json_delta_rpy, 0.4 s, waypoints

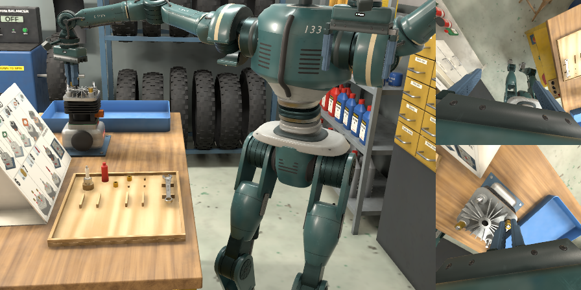R 176 -771 232, 0 0 -100, 4 -100 0, 12. L 346 233 440, 0 0 -100, 0 -100 0, 110. Base. Camera 1278 451 617, -81 -46 -36, -51 86 3

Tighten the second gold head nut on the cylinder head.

{"right": {"rotation": {"roll": 0.1, "pitch": 0.3, "yaw": -16.2}, "grip": 0.20}, "left": {"position": {"x": -0.1, "y": 0.0, "z": -0.1}}}
